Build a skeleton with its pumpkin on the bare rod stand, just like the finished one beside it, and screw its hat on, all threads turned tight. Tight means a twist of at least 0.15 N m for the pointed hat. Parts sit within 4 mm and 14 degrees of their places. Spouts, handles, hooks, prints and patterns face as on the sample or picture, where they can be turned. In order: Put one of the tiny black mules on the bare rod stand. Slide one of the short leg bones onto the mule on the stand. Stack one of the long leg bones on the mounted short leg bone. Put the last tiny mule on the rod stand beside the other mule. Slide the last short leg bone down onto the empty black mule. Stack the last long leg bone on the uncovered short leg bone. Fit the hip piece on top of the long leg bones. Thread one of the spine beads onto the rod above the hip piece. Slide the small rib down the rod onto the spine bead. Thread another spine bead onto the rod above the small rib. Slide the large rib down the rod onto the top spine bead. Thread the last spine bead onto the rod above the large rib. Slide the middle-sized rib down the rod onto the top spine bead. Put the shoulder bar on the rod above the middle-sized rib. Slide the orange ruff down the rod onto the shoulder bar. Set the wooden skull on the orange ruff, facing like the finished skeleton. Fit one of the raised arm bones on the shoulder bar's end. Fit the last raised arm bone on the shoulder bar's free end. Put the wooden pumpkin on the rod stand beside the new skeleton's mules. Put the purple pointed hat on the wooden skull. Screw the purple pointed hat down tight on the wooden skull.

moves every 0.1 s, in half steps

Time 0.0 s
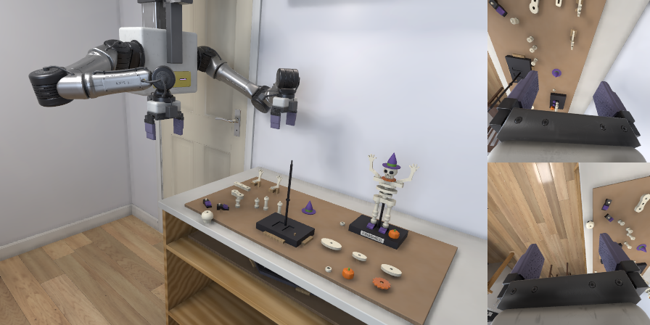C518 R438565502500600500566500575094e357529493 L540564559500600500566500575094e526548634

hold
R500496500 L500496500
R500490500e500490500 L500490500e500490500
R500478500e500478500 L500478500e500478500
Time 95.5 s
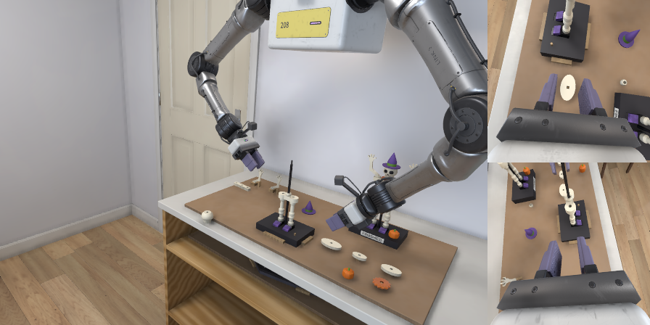C518 R515590509559563449435500424030e457513591 L574616461447571546566500575038e607522387

L571546450e504500500
L561542455
L549530466
L532520478
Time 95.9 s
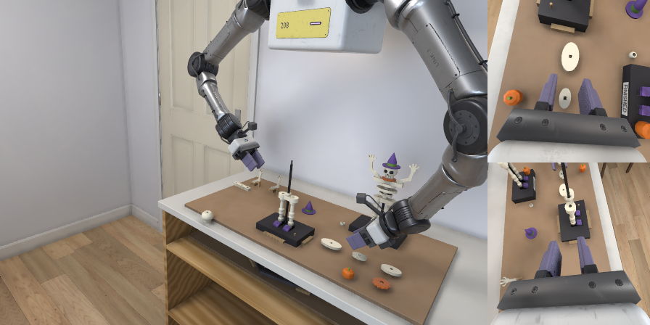C518 R515590509559563449435500424030e457513591 L586624452447570547566500575038e607522387

L515510488
hold
L500500500
hold
L500502500
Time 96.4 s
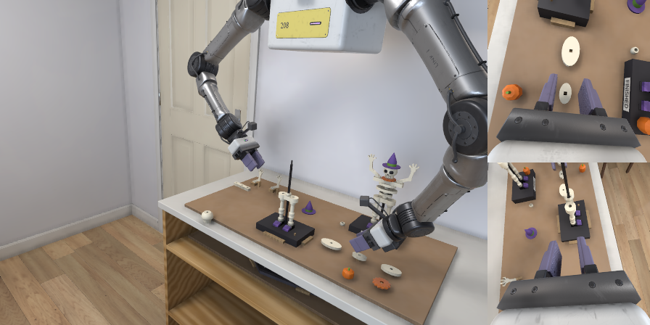C518 R515590509559563449435500424030e457513591 L587625451447571547566500575038e607522388

L500512498
L500522498500498500500
L500528500
L502530500
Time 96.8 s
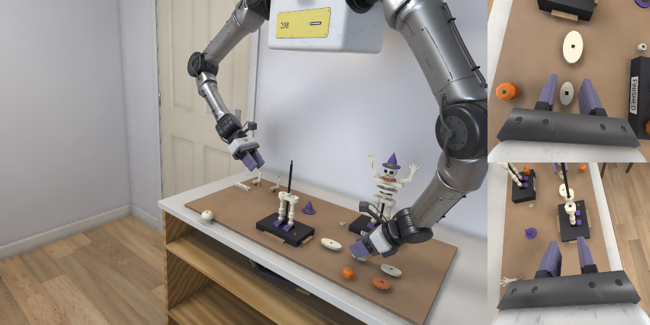C518 R515590509559563449435500424030e457513591 L587629451446571546565500576038e606525390

L500524500
L500516500
L502508500
hold
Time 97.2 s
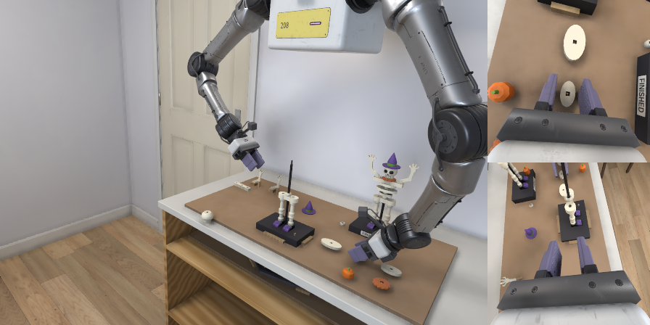C518 R515590509559563449435500424030e457513591 L588633451446571546565500576038e604528393

hold
L500500500500500500462
hold
hold
hold
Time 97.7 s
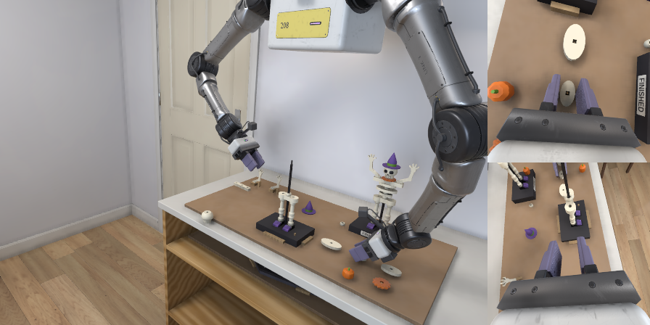C518 R515590509559563449435500424030e457513591 L588633451446571546565500576029e604528393

hold
hold
hold
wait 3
L498482500
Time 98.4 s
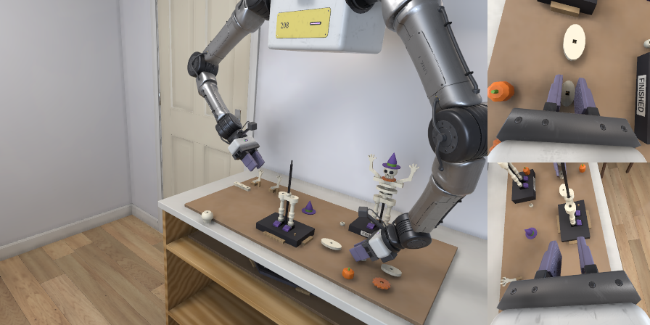C518 R515590509559563449435500424030e457513591 L588633451446571546566500576022e604528393

L496464502
L489446507
L474436519
L457430531e517468474
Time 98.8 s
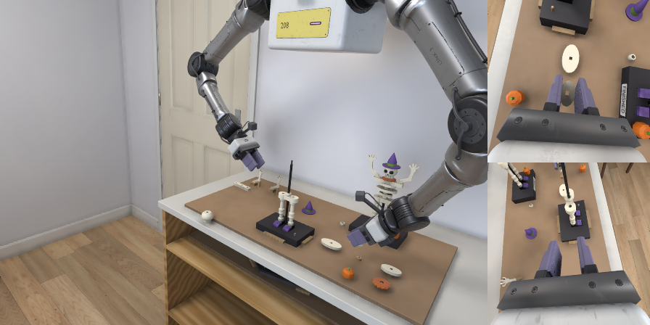C518 R515590509559563449435500424030e457513591 L584621454447571546565500576022e609521387

L446428538e512474481
L438428543e506482485
L438430543e494490487
L438430543e480496486
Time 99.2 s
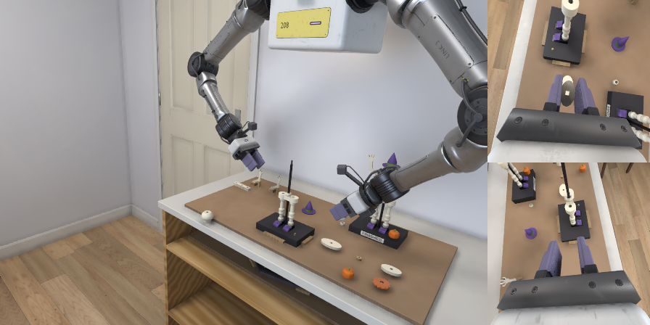C518 R516590509559563449435500424030e457513591 L572607462447571546565500576022e610517383

L438428543e466500486
L440428543
L442428541
L442428541
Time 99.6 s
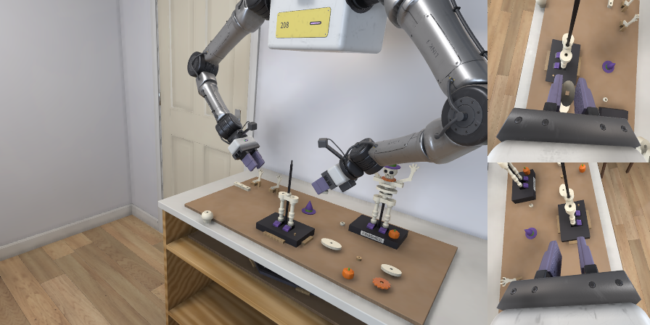C518 R515590509559563449435500424030e457513591 L558589472447571546566500576022e601518380

L444426541
L442426541
L442432541
L444446541
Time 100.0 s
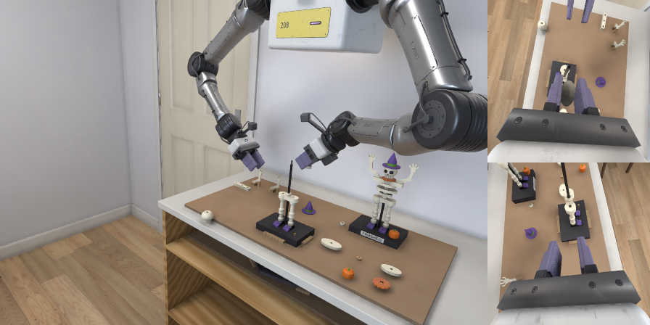C518 R515590509559563449435500424030e457513591 L545574481447571546566500575022e589521381

L450462538
L463486530
L474502521
L487506510
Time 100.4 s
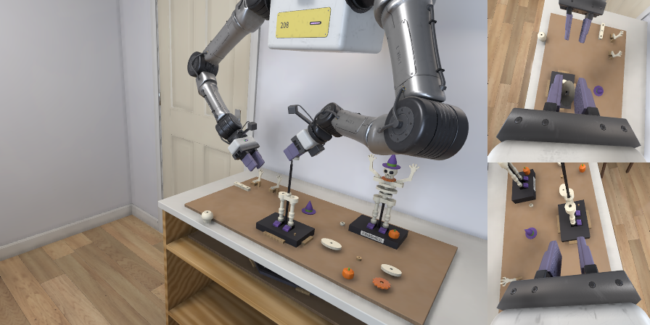C518 R515590509559563449435500424030e457513591 L538571486447571546566500575022e579526386

hold
L500502500
hold
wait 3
L500502500
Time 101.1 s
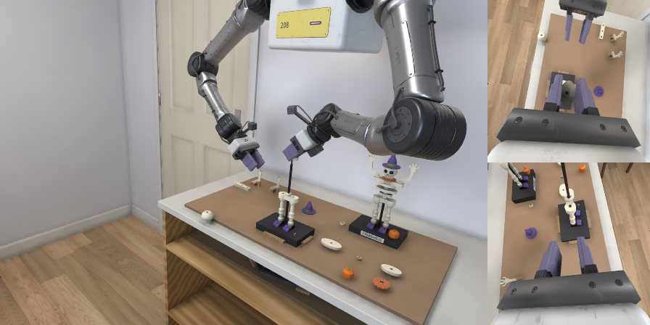C518 R515590509559563449435500424030e457513591 L538571487446571546566500576022e579526386

L500504500
L500508500
L500510500
L500512500
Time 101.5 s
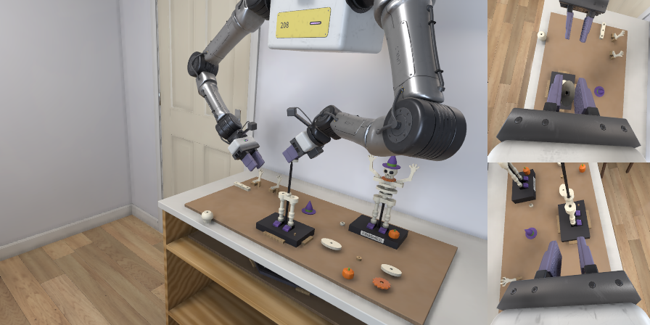C518 R515590509559563449435500424030e457513591 L538573486447571546565500576022e579526386

L500512500
L500512500
L500512500
L500510500
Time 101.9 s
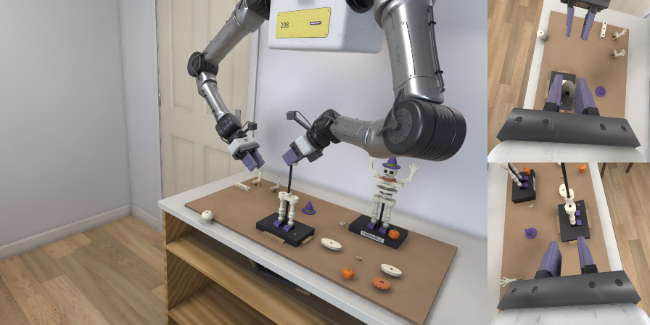C518 R515590509559563449435500424030e457513591 L538575486446571546566500576022e579527387

L500508500
hold
hold
hold
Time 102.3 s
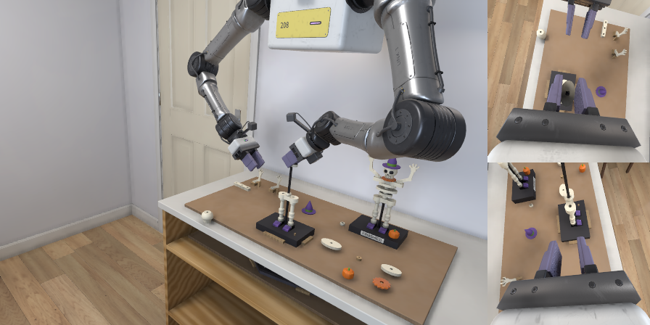C518 R515590509559563449435500424030e457513591 L537577486446571546565500576022e579527387

L500520500
L500542500
L500566500
L500580500
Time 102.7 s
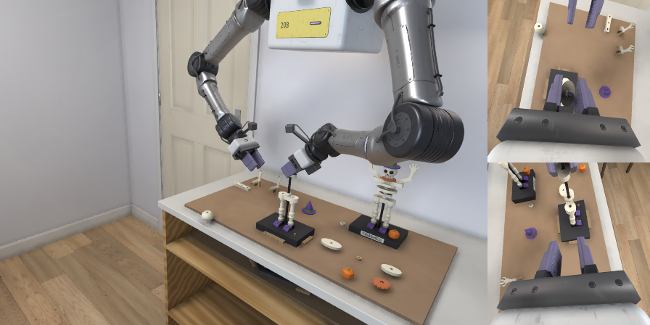C518 R515590509559563449435500424030e457513591 L537588486446571546566500576022e580529389

L500576500
L500560500
L500540500
L500522500
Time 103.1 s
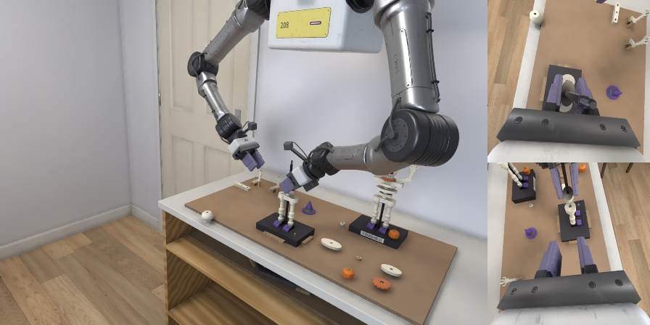C518 R515590509559563449435500424030e457513591 L537599487446571546565500576022e582532393

L500510498
hold
hold
L500500500500500498512
hold
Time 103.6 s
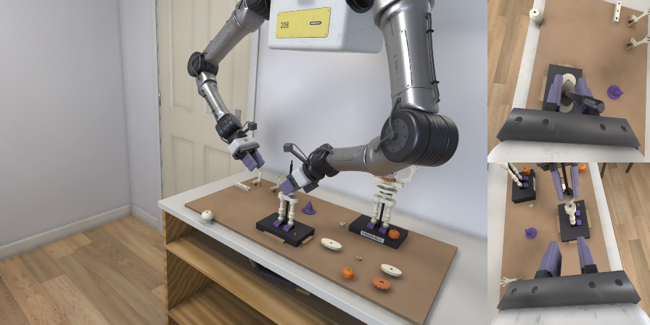C518 R515590509559563449435500424030e457513591 L537600486447571546565500576022e582532394

hold
hold
hold
hold
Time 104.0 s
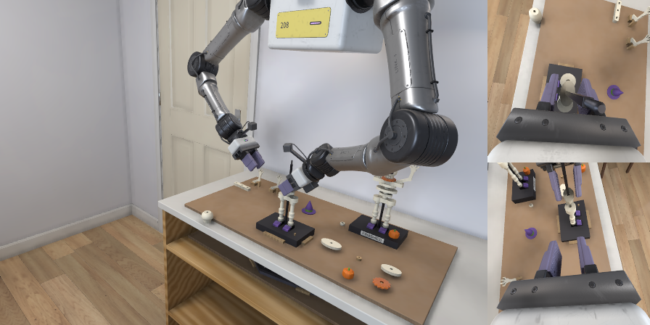C518 R515590509559563449435500424030e457513591 L537600486447571546565499576035e582532394

L502498500
L511488491
L522480479
L534482460498494500500
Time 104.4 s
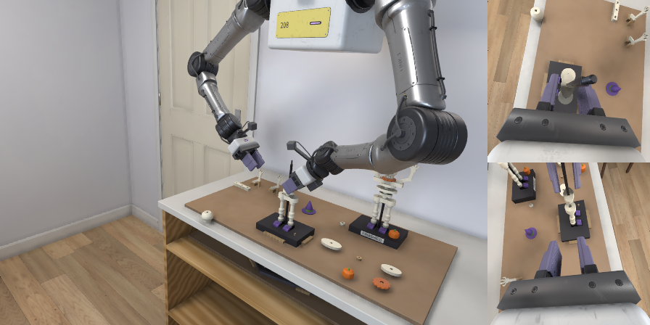C518 R515590509559563449435500424030e457513591 L541597483447571546565500576035e584530391

L540490447500488502500
L548504430500482502500e573466472
L551516418500476500497
L550524412500472500500
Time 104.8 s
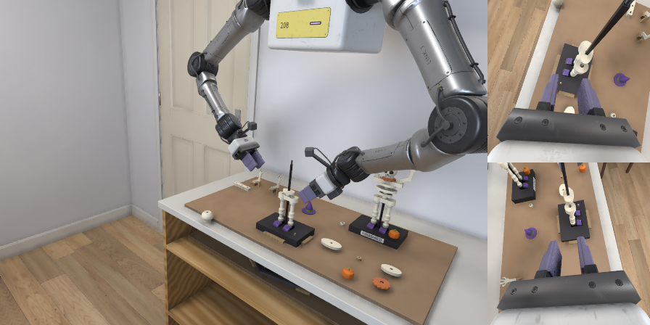C518 R515590509559563449435500424030e457513591 L550598470441571539555500583035e599523385

L550530412500468500500
L548532412500466500500
L546530412500464500500
L546530412500464500500e538476498
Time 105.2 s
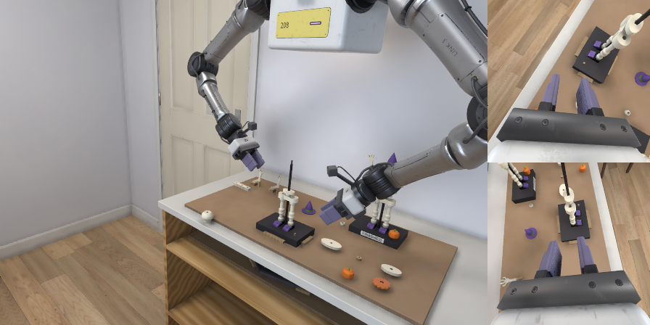C518 R515590509559563449435500424030e457513591 L562605448433571521529500596032e614516384

L547530414500464500500e528482499
L545528416500462500500e524486501
L545528420500462500500e521490504
L545528418498462500500e517492504
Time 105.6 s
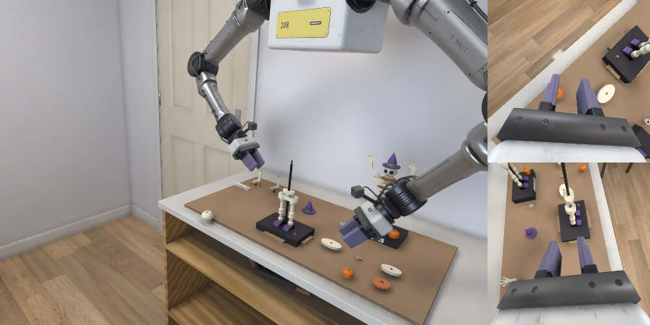C518 R515590509559563449435500424030e457513591 L572611430429571502502500600032e620512384

L545528416500464500500
L549528416500464500500
L549528414500464500500
L551528414500464498500
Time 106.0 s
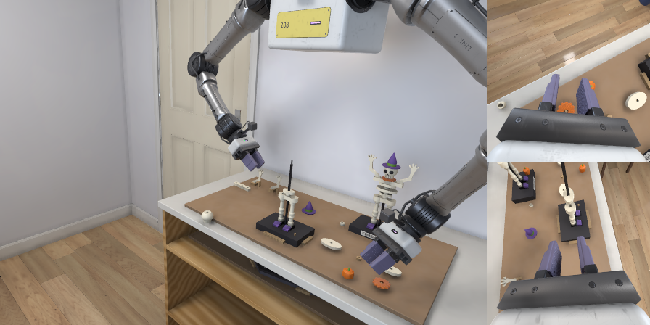C518 R515590509559563449435500424030e457513591 L581617414431570485479500598032e623511385

L552528412500464498500
L552528412500466500500
L553528414500470500500
L551526416498474500500
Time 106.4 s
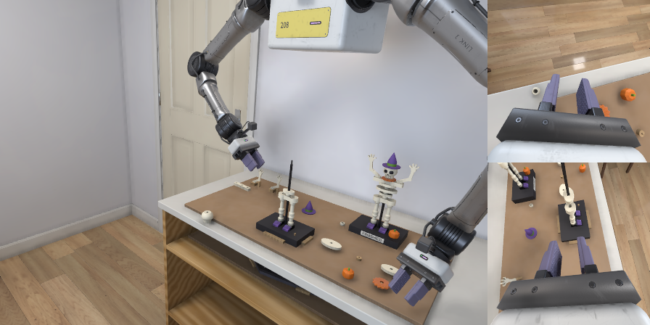C518 R515590509559563449435500424030e457513591 L593623394437571469455499589032e624511387

L548524424498478498500e493510505
L536518442500484498500
L522512461500490500500
L512506483
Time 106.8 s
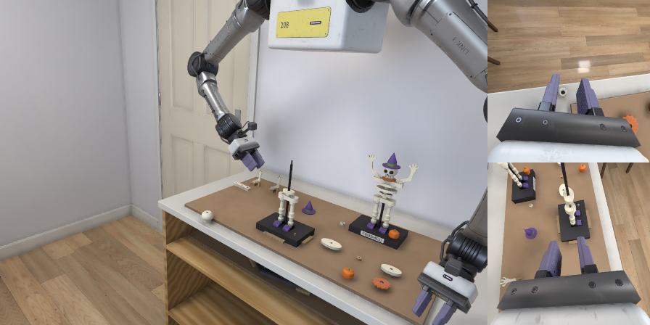C518 R515590509559563449435500424030e457513591 L601627381441570461444500583032e623513388

L504502496
hold
hold
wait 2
L500514500
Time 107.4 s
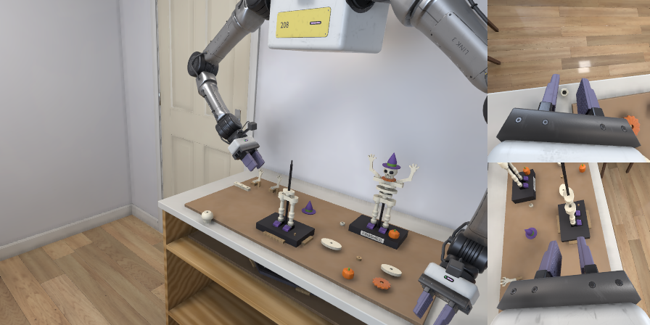C518 R515590509559563449435500424030e457513591 L601627381441571460444500583032e623514388

L502528498
L502536500
L502536500
L500530500
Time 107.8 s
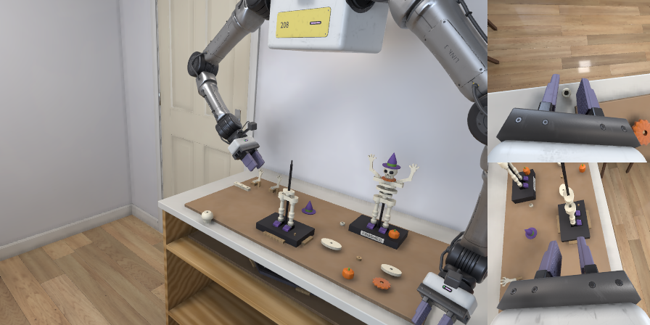C518 R515590509559563449435500424030e457513591 L602634380441570460444500583032e620520393

L498522500
L500510500
hold
hold
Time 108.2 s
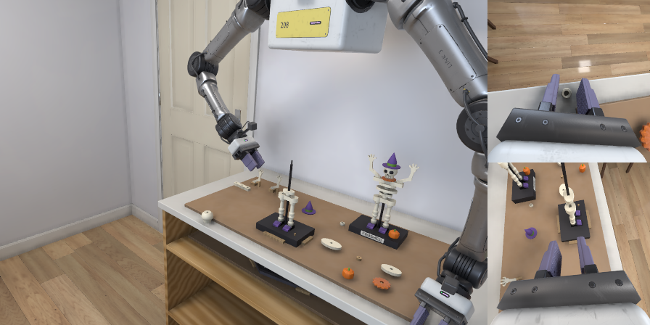C518 R515590509559563449435500424030e457513591 L602637381441570460444500583032e619523396

L500500498500500500468
hold
L500500500
hold
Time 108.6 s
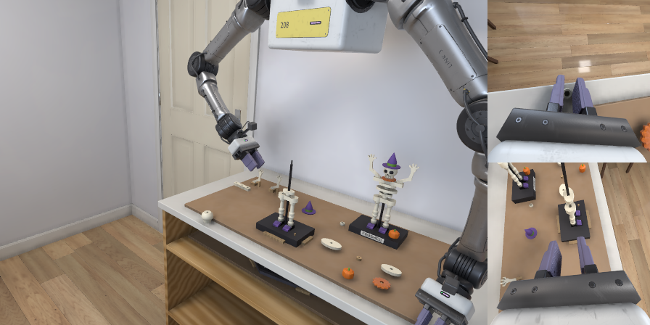C518 R515590509559563449435500424030e457513591 L602637381441570460444500583017e619523396

hold
hold
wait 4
L500482500
L498460502
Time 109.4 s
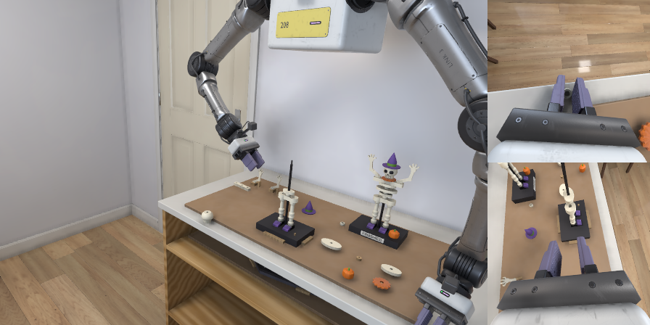C518 R515590509559563449435500424030e457513591 L602636381441570460444500583016e620522395

L493446511
L481442530
L468442556
L456444573
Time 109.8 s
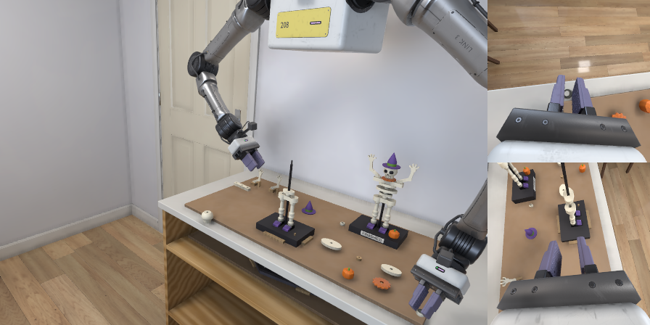C518 R515590509559563449435500424030e457513591 L598623387442571460444500583016e625511387

L451448582e507482487
L449452584
L447454586
L450454588
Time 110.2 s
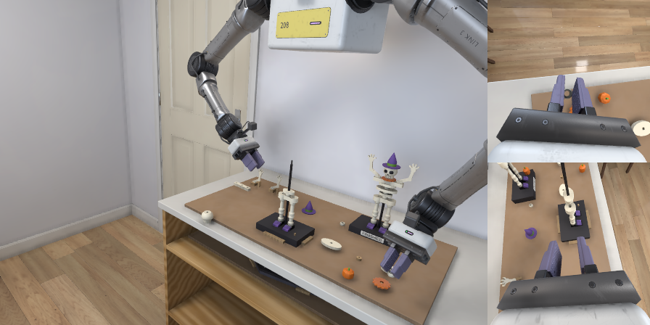C518 R515590509559563449435500424030e457513591 L587612405442571460444500583016e627508386

L450454588
L449454586
L449454586
L451454586e491530523
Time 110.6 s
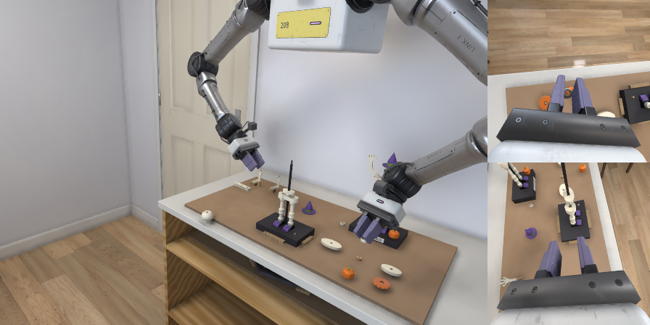C518 R515590509559563449435500424030e457513591 L576602424442571460444500583016e627512389

L452452588e487536528
L451452586
L453452586
L453452586
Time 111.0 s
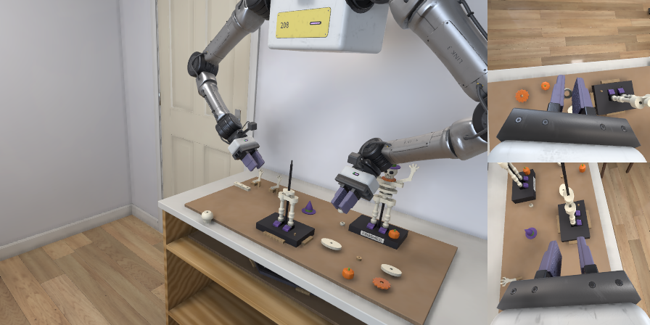C518 R515590509559563449435500424030e457513591 L565591443441571460444500583016e625520397

L451452586
L451450586
L453450586e473550565
L453450586e468550570
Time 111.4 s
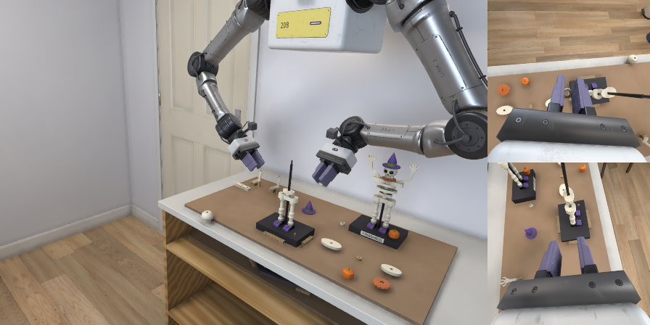C518 R516590509559563449435500424030e457513591 L555580462442571460444500583016e620531410

L449452584
L449454582
L450460570
L452472554
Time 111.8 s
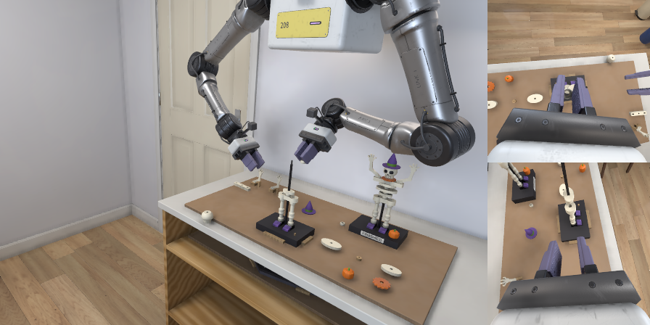C518 R515590509559563449435500424030e457513591 L544570479441571460444500583016e613540427

L461490529
L471504507
L483508496
hold
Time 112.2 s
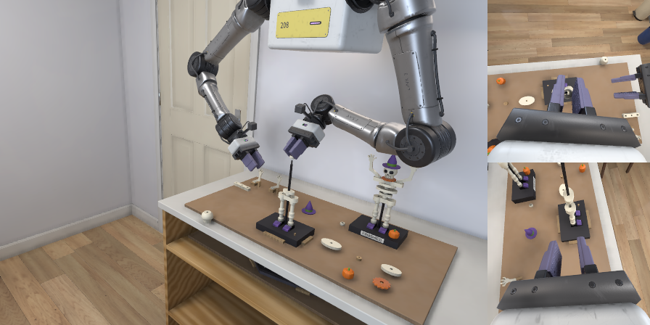C518 R515590509559563449435500424030e457513591 L537570482441571460444500583016e608543432

L500500500
hold
hold
L502502500500500502500
hold
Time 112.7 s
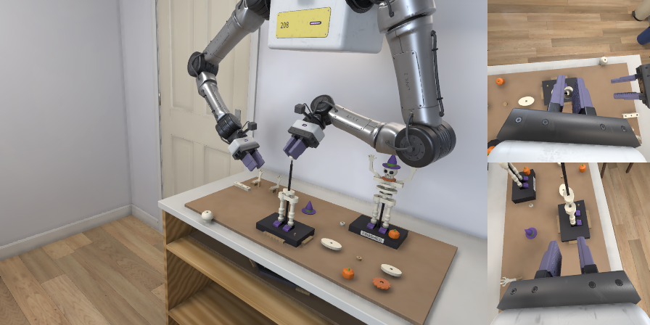C518 R515590509559563449435500424030e457513591 L537570482441570461444500583016e608543432

L502506500
L500510500
L500512500
L500512500
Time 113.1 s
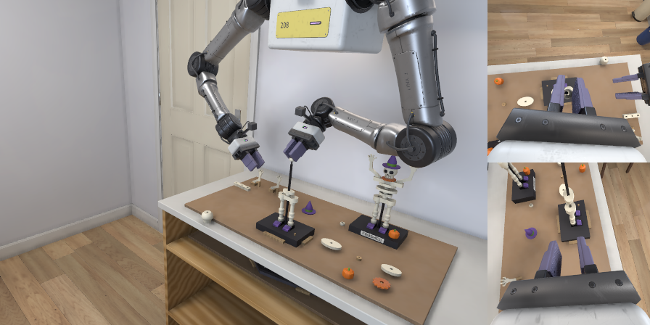C518 R515590509559563449435500424030e457513591 L537572483441570460444499583016e608543432

L500512500
L500512500
L500510500
L500510500
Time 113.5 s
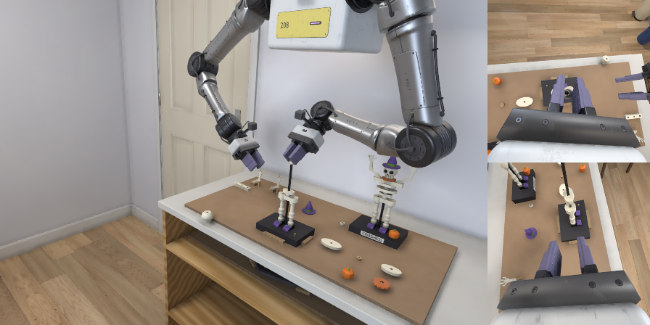C518 R515590509559563449435500424030e457513591 L537574483441570460444499583016e608543432

hold
L500502500
hold
hold
L500518500e492502497
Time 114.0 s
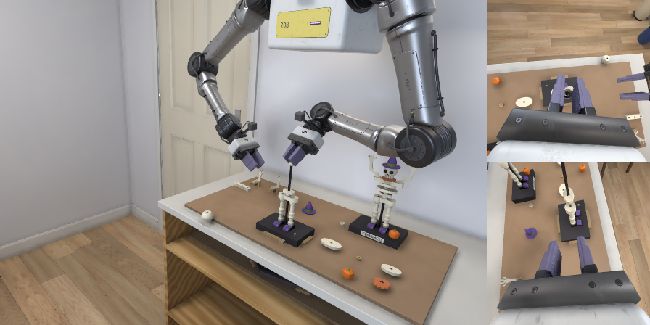C518 R515590509559563449435500424030e457513591 L537575482441570460444499583016e608543432

L500540500
L500562500
L500574500
L500568500
